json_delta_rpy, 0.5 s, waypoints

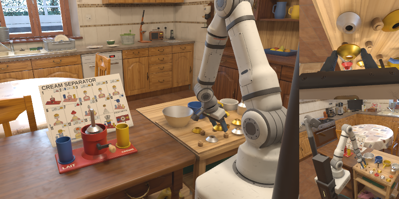R 370 -209 72, -5 -51 -86, 99 -11 1, 57. Base. Camera -256 676 582, 75 -57 -33, -61 -79 -3

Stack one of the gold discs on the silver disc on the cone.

{"arm": {"position": {"x": 89.0, "y": 172.7, "z": 61.6}, "rotation": {"roll": 0.2, "pitch": 0.0, "yaw": 0.0}, "grip": 0.45}}
